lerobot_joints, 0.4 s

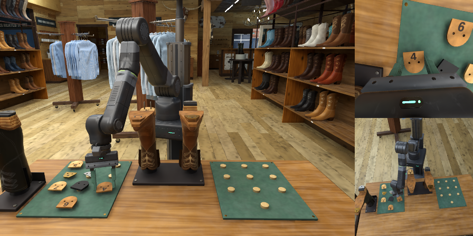R joints 2 60 82 15 28 -45, 621 -51 730, 19 11 -97, 51 -86 0, 55. Torso joints 436. Base. Camera 1266 435 1209, -92 -29 -28, -30 95 -1
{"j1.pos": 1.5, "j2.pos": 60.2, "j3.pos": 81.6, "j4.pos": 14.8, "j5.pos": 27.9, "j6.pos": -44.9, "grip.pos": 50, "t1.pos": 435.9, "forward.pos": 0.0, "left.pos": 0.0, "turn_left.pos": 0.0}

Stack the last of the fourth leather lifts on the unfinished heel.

{"j1.pos": 1.6, "j2.pos": 59.6, "j3.pos": 81.6, "j4.pos": 14.7, "j5.pos": 28.5, "j6.pos": -44.7, "grip.pos": 41, "t1.pos": 435.9, "forward.pos": -0.1, "left.pos": 0.1, "turn_left.pos": 0.0}
